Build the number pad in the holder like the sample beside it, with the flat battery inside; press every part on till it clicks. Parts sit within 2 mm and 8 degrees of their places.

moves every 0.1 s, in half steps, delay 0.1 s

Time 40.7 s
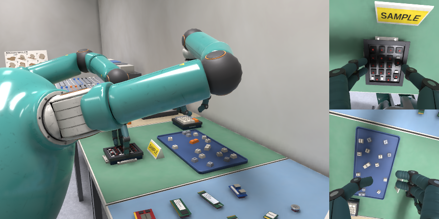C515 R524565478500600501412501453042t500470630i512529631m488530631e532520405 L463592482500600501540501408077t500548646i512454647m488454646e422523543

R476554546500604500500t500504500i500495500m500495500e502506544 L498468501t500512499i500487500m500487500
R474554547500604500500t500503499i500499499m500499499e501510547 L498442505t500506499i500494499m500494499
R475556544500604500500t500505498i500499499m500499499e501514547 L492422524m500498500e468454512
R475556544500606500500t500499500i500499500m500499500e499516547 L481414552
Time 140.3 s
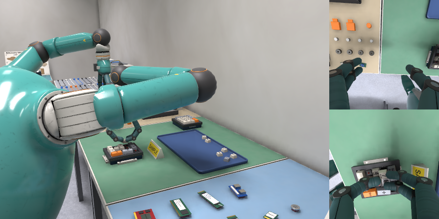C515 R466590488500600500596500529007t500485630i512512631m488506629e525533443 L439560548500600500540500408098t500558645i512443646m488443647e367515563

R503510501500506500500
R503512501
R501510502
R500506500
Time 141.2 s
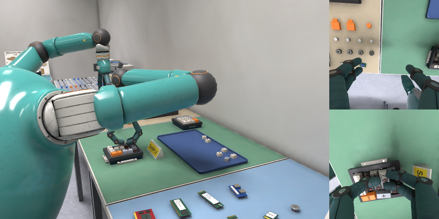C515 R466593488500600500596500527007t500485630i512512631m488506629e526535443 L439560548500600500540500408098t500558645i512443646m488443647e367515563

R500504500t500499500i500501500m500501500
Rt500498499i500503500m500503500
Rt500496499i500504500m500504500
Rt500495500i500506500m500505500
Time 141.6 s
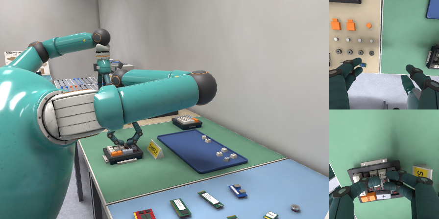C515 R466593488500600500596500527009t500484629i512513631m488507629e526535443 L439560548500600500540500408098t500558645i512443646m488443647e367515563

Rt500498500m500509501
hold
hold
R504494503501500493500
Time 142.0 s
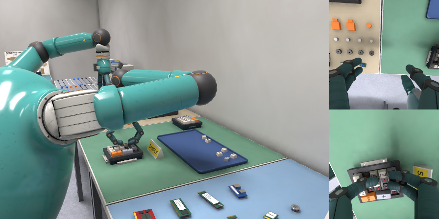C515 R466593488500600500596500527019t500481629i512517631m488516630e526535443 L439560548500600500540500408098t500558645i512443646m488443647e367515563

R507490505504500485500
R511492513505500479500m500501500
R518500518505500479500
R513512513504500487500
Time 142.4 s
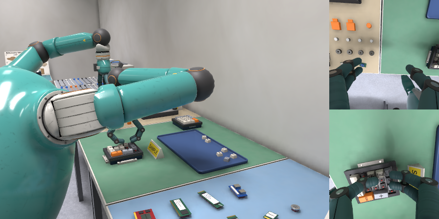C515 R468592490511599503596488527019t500481629i512518631m488517630e523532447 L439560548500600500540500408098t500558645i512443646m488443647e367515563

R506524504
R504526500e502508499
R506530499t500498503
R506530499t500498504
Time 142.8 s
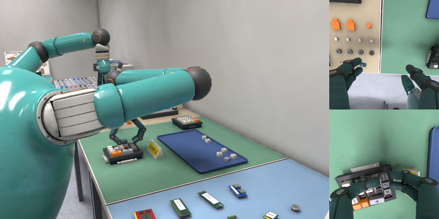C515 R469593492514599505595485527017t500483626i512518631m488517630e523532447 L438559548500600500540500408098t500558645i512443646m488443647e367515563

Rt500497505
Rt500496506
Rt500496507
R509522500499500494500t500491507i500503499m500504500
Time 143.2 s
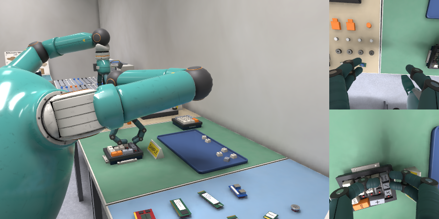C515 R469594492513599505595487527017t500484626i512518631m488517630e524533446 L438559548500600500540500408098t500558645i512443646m488443647e367515563

R517500503499492494500t500489508
R531478504500478496500t500489508i500503500
R564474512499456498500t500492506
R596478521497438504500t500499500
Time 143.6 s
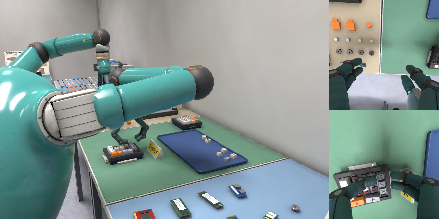C515 R474590493513599506591486538030t500474633i512521630m488521630e526531441 L439560548500600500540500408098t500558645i512443646m488443647e367515563

R608488524496430504500t500504497
R614496526497426504500t500505496
R615500528496424504500e514504453
R615500528496424504500
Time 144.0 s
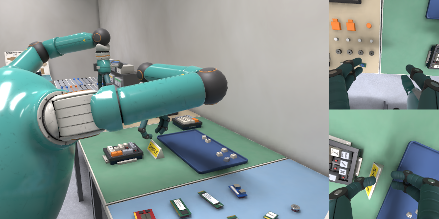C515 R498588498506600508560490580028t500477631i512521631m488521631e531532427 L439559548500600500540500408098t500558645i512443646m488443647e367515563

R617500528495424503500
R617502528494424501500
R618502530496422500500
R618504530495422498500
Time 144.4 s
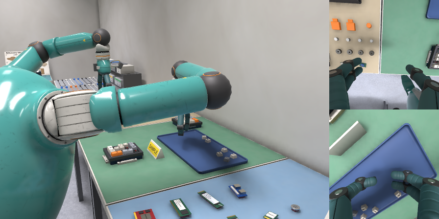C515 R524588504500600504507496600027t500477630i512521631m488521631e531535428 L439560548500600500540500408098t500558645i512443646m488443647e367515563

R605514526495426498500
R572532518496440497500e489510537
R537540511498460496500
R514524506498478496500
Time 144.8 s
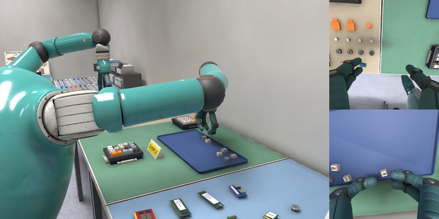C515 R544593509499600500460499592027t500477630i512521631m488521631e529538436 L439560548500600500540500408098t500558645i512443646m488443647e367515563

hold
hold
R498512501t500501500i500498500m500498500
R498522501502502499500t500504500i500495500m500495500
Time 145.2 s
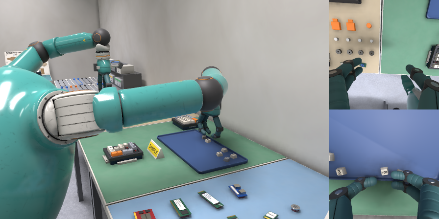C515 R545595509500600500454500589027t500477630i512521631m488521631e529538437 L439559548500600500540500408098t500558645i512443646m488443647e367515563

R498522501i500495500
R501512502t500504499i500495500m500495500
R501506502t500504499i500495500m500495500
Ri500495500m500495500
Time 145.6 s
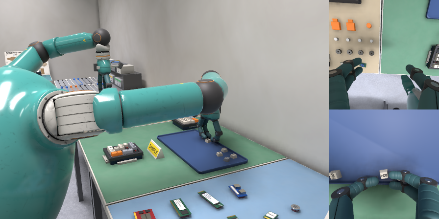C515 R544599510500600500455500589017t500482630i512516631m488516630e529540436 L439559548500600500540500408098t500558645i512443646m488443647e367515563

Rt500503500i500495500m500496501
Rt500503500m500496501
R499502498t500504500
R499498498t500500499i500499499m500501500
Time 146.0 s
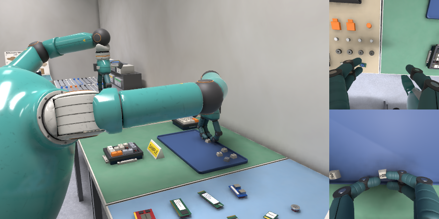C515 R544599510500600501455500589009t500485630i512511631m488511630e529540436 L439560548500600500540500408098t500558645i512443646m488443647e367515563

R497478499498506501500t500501498i500497498m500500499
R489454496500518500500t500502498i500496498m500499499
R457446486500538500500i500496498m500498499
R421456472498556501500t500503499
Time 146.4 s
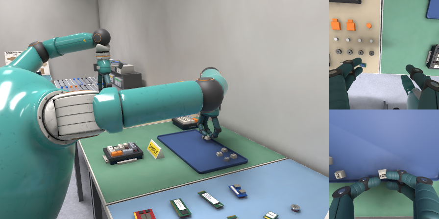C515 R542593509500600500465500593009t500485629i512511631m488510630e530536434 L439560548500600500540500408098t500558645i512443646m488443647e367515563

R401476467500566500500e510478466
R391492465500570500500m500499500e508482467
R387500463498570501500i500495498
R389502462498570501500
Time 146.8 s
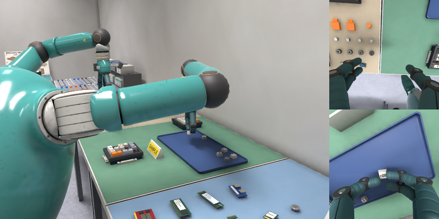C515 R520588502501600500513499599008t500485629i512511631m488509629e531533427 L439560548500600500540500408098t500558645i512443646m488443647e367515563

R390500463500570500500
R390500463501570502500
R387500463499570503500e496486513
R388500464498570501500
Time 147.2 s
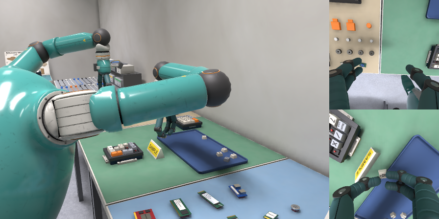C515 R496588493501600501561499579008t500485629i512511631m488509629e531531428 L439560548500600500540500408098t500558645i512443646m488443647e367515563

R393500464498570501500
R398502466498566501500
R421508472500552500500
R446512482501536502500
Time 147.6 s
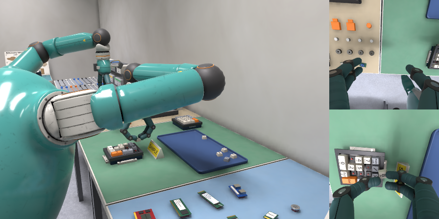C515 R473589486501600500591499542008t500485629i512511631m488509629e528529437 L439559548500600500540500408098t500558645i512443646m488443647e367515563

R473508491499520503500
hold
R500500500500502500500
hold
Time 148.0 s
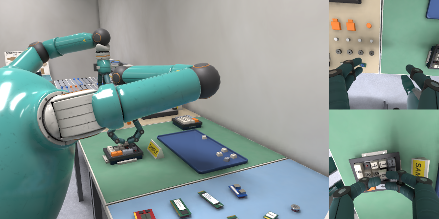C515 R468590484500600500595500530008t500485629i512511631m488509629e527530439 L439560548500600500540500408098t500558645i512443646m488443647e367515563

hold
R503506501
R504510500
R504512500
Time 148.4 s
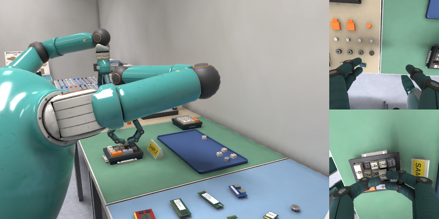C515 R468591484500600500596500530008t500485629i512511631m488509629e527530438 L439560548500600500540500408098t500558645i512443646m488443647e367515563

R503510501
R500506500
hold
hold
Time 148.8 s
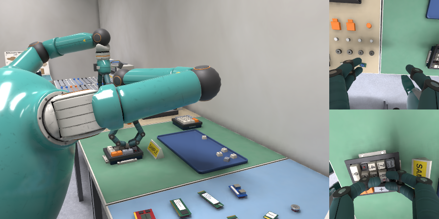C515 R468593484500600500596500530008t500485629i512511631m488509629e527531438 L439560548500600500540500408098t500558645i512443646m488443647e367515563

hold
R501502502t500502500i500497499
R501504502t500499500i500499500
Rt500498500i500502500m500502500
Rt500497500i500503500m500503500
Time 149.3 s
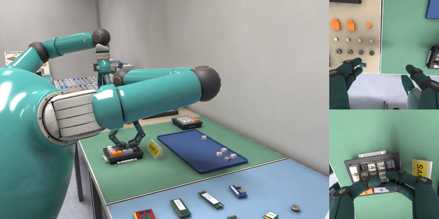C515 R468593484500600500596500530008t500484630i512511631m488509629e527531438 L439560548500600500540500408098t500558645i512443646m488443647e367515563

Rt500496500i500505500m500505500
Ri500505500
Ri500504500m500503500
hold
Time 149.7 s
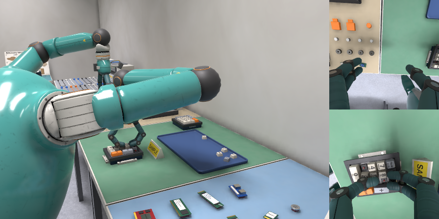C515 R468593484500600500596500530017t500481630i512515631m488513629e527531438 L439560548500600500540500408098t500558645i512443646m488443647e367515563

R500498500
R502492504503500492500
R506488508505500484500i500501500m500502501
R512494514505500479500t500501500m500503501
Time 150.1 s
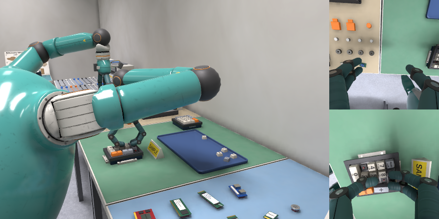C515 R469592485504600501595496529018t500480630i512517631m488514629e526530440 L439560548500600500540500408098t500558645i512443646m488443647e367515563

R515502517505500479500
R513514512
R506522504503500496500
R504526500
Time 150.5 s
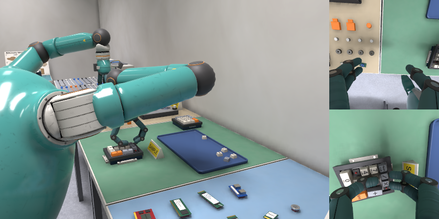C515 R471593488515599505594484529018t500483628i512518631m488517630e525529443 L439559548500600500540500408098t500558645i512443646m488443647e367515563

R506528499t500498503
R506528499t500497505
Rt500496506
R508526498t500495507
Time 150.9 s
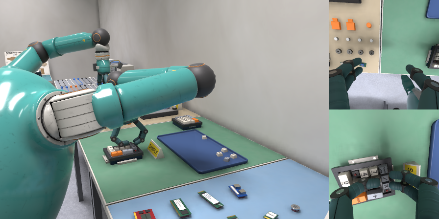C515 R471594488513599506594485529016t500485625i512518631m488517630e525530443 L438559548500600500540500408098t500558645i512443646m488443647e367515563

Rt500494508
Rt500493509
Rt500492510
Rt500491510
R508532498t500490511
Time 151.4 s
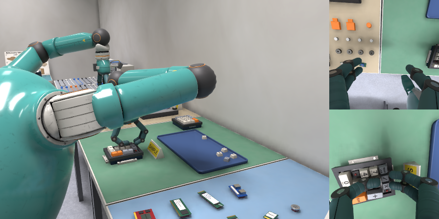C515 R471593488513599506595486529015t500485626i512518631m488517630e525530442 L438559548500600500540500408098t500558645i512443646m488443647e367515563

R508536498t500489511e496510509
Rt500489511
Rt500488511
Rt500487511
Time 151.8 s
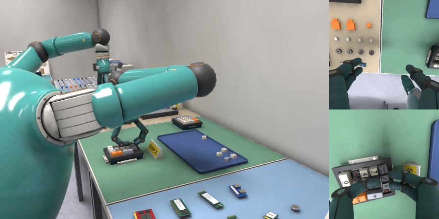C515 R471593488513599506595486529016t500485627i512518631m488517630e525529442 L438559548500600500540500408098t500558645i512443646m488443647e367515563

Rt500486512
R508534498t500485512
R506530499
R505526497
Rt500485511
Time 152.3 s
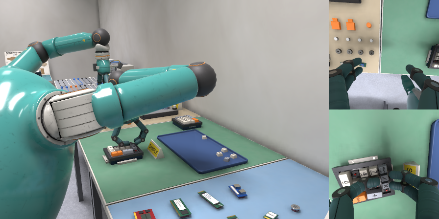C515 R471593488513599506595486529017t500484628i512518631m488517630e525529442 L438559548500600500540500408098t500558645i512443646m488443647e367515563

R504528498t500485511
Rt500484511
hold
R507520496t500479510i500504500m500504501
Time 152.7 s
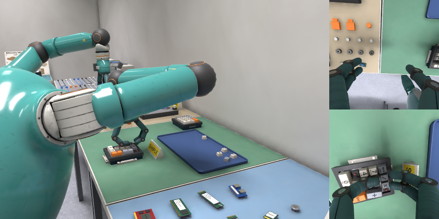C515 R472593488514599506595485529017t500483629i512518631m488517630e525529442 L439559548500600500540500408098t500558645i512443646m488443647e367515563

R518496496498502496500t500478510
R540480491497504499500t500478508m500504500
R578480481496506502500
R612486477498508505500t500494500
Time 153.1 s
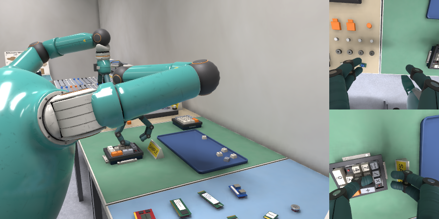C515 R481589486513599504595486527042t500462638i512521631m488521631e529527434 L439560548500600500540500408098t500558645i512443646m488443647e367515563

R625494477499510507500t500511494
R628500478498510505500t500516492
R626500479498508505500e508494413
R626500479499508507500
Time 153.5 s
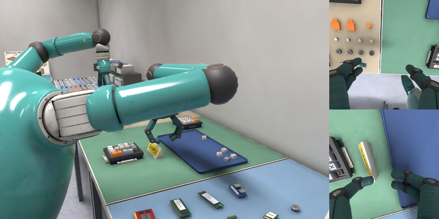C515 R509588481508600501598492520030t500475631i512522631m488521631e533527411 L439559548500600500540500408098t500558645i512443646m488443647e367515563

R624500480499510507500
R625502477498510505500t500501499
R623506478498510505500
R612514482500508504500t500501500
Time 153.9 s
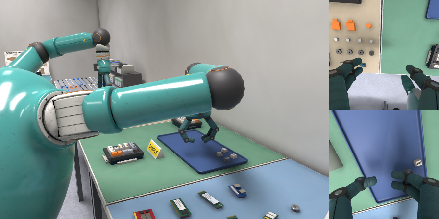C515 R537589476502600500599498512027t500477629i512522631m488521631e533528402 L439559548500600500540500408098t500558645i512443646m488443647e367515563

R574532487500506504500
R537540493499504503500
R513526498500502500500
R503508501
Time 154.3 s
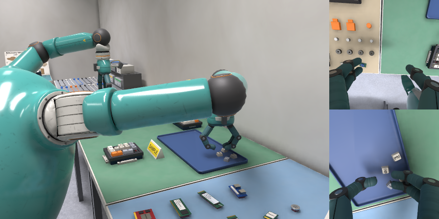C515 R547595475499600500600501509027t500478630i512522631m488521631e534532401 L439559548500600500540500408098t500558645i512443646m488443647e367515563

hold
hold
R501512502t500505500i500494499m500495500
R504524503500498500500
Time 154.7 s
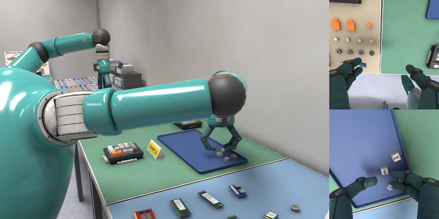C515 R548596475500600500600500509025t500479630i512521631m488521630e534532401 L439559548500600500540500408098t500558645i512443646m488443647e367515563

R504522503m500495500
R503512501t500503500i500495500m500495500
R500506500i500495500m500495500
Rt500503500i500495500m500495500
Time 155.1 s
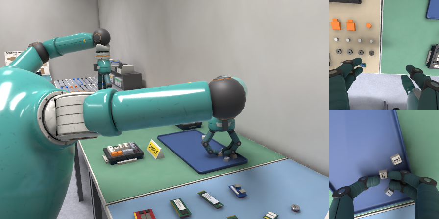C515 R548599475500600500599500510013t500484630i512514631m488514631e534533402 L439559548500600500540500408098t500558645i512443646m488443647e367515563

Rt500503500i500496500m500495500
Rt500504500m500497500
Rt500500499i500499500m500500499
R499496498500498500500t500501498i500497498m500499499e498492501
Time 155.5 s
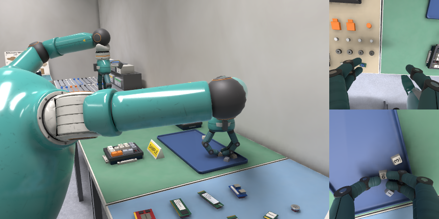C515 R548599475500600500599500510009t500485630i512512631m488510630e534533402 L439559548500600500540500408098t500558645i512443646m488443647e367515563

R496472500500490500500t500502498e496480497
R483448502500478500500t500503498i500496498m500498499
R445448505500454500500
R404460510500432500500
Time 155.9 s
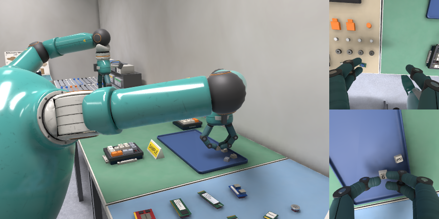C515 R542591475500600500596500529008t500485629i512512631m488509629e533529401 L439560548500600500540500408098t500558645i512443646m488443647e367515563

R380480511500422500500m500499500
R372494513500420500500
R372500513499420503500t500503499
R372502513499418503500e501500547
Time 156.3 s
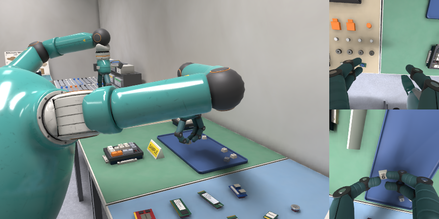C515 R515588478501600500562500578008t500485629i512512631m488508629e533529405 L439560548500600500540500408098t500558645i512443646m488443647e367515563

R372500513499418503500e498496559
R372500513501420502500
R374500512500422500500
R380502511500424500500
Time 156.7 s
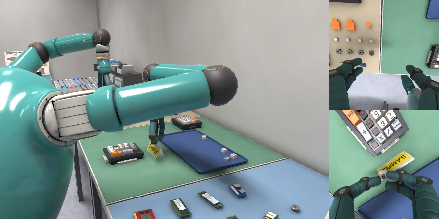C515 R487588481501600500505500600008t500485630i512512631m488508629e532529421 L439559548500600500540500408098t500558645i512443646m488443647e367515563

R404508510499438503500
R434512506499458503500
R468510503499478503500i500495497m500499500
R491504500
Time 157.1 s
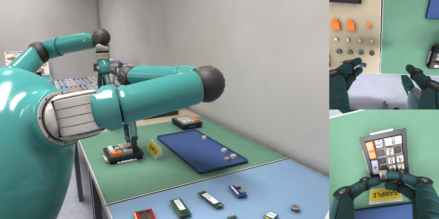C515 R471590482500600500471500596007t500485630i512512631m488508629e529531435 L439560548500600500540500408098t500558645i512443646m488443647e367515563

R500500500500500500500
hold
R500502500500500500500
R499506503500496500500
